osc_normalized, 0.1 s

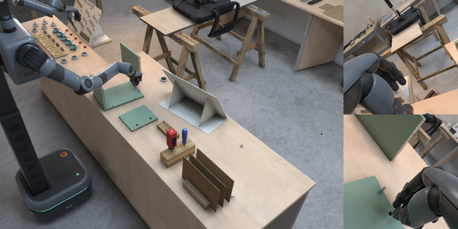R 685 -111 54, -1 0 -100, 92 40 -1, 0, tips 17 40 123, 24 54 125, 6 53 124, -14 43 56. L 555 422 339, 11 3 -99, -96 -26 -11, 36, tips 17 -21 124, 26 -73 125, 6 -73 124, -15 -74 121. Base. Camera -251 -1741 1466, 45 59 -67, 80 -61 1

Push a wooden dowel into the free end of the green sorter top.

[0.000, 0.001, -0.010, 0.000, 0.000, 0.000, 1.00, 0.000, 0.000, 0.000, 0.000, 0.000, 0.000, 0.000, 0.000, 0.000, 0.000, 0.000, 0.000, 0.000, 0.000, 0.000, 0.000, 0.000, 0.000, 0.25, 0.000, 0.000, 0.000, 0.000, 0.000, 0.000, 0.000, 0.000, 0.000, 0.000, 0.000, 0.000, 0.000, 0.000, 0.000]
